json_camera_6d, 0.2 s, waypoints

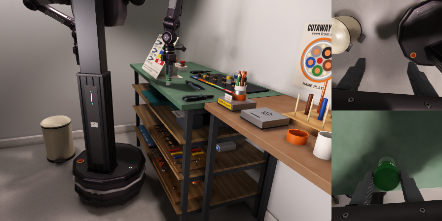R 18 -215 1353, -2 94 35, 33 33 -88, 40. L -635 -351 1716, -2 94 35, 76 24 -60, 66. Base. Camera 1187, 2 -94 -35
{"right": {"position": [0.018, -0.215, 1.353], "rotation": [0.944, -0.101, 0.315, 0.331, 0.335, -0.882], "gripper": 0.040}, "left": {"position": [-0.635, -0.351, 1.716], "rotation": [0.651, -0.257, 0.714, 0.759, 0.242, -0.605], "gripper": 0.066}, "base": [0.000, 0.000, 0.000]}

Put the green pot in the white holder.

{"right": {"position": [0.018, -0.215, 1.353], "rotation": [0.944, -0.102, 0.315, 0.331, 0.335, -0.882], "gripper": 0.001}, "left": {"position": [-0.635, -0.351, 1.716], "rotation": [0.651, -0.257, 0.714, 0.759, 0.242, -0.605], "gripper": 0.066}, "base": [0.000, 0.000, 0.000]}
